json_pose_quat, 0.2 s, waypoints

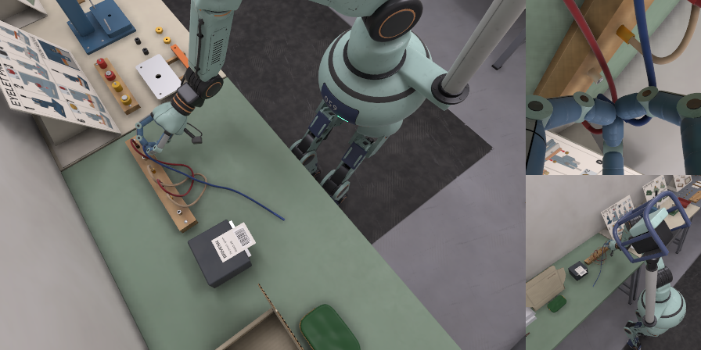R 585 -231 74, 86 -8 -50, 50 6 86, 1, tips 0 -7 130, 11 4 133, -7 4 132. Base. Camera 602 326 856, -24 -33 -91, -76 65 -4
{"arm": {"position": [0.585, -0.231, 0.074], "rotation": [0.388, 0.606, 0.617, 0.317], "gripper": 0.001, "thumb": [0.000, -0.007, 0.130], "index": [0.011, 0.004, 0.133], "middle": [-0.007, 0.004, 0.132]}, "base": [0.000, 0.000, 0.000]}

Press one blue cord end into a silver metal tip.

{"arm": {"position": [0.599, -0.232, 0.070], "rotation": [0.390, 0.606, 0.617, 0.317], "gripper": 0.006, "thumb": [0.000, 0.006, 0.121], "index": [-0.009, -0.006, 0.114], "middle": [0.014, -0.007, 0.113]}}
